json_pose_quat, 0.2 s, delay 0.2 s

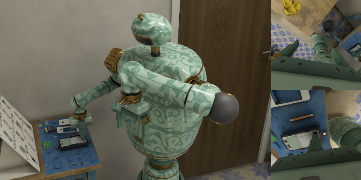R 190 -394 41, -1 0 -100, -90 43 1, 0. L 368 184 435, -1 0 -100, 0 -100 0, 110. Base. Camera 1017 880 1074, -62 -64 -45, -72 69 -1
{"right": {"position": [0.190, -0.394, 0.041], "rotation": [0.003, 0.533, -0.846, -0.001], "gripper": 0.000}, "left": {"position": [0.368, 0.184, 0.435], "rotation": [0.001, 1.000, 0.000, -0.003], "gripper": 0.110}, "base": [0.000, 0.000, 0.000]}

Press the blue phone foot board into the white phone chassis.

{"right": {"position": [0.195, -0.396, 0.046], "rotation": [0.002, 0.555, -0.832, -0.001]}, "left": {"position": [0.368, 0.184, 0.436]}}
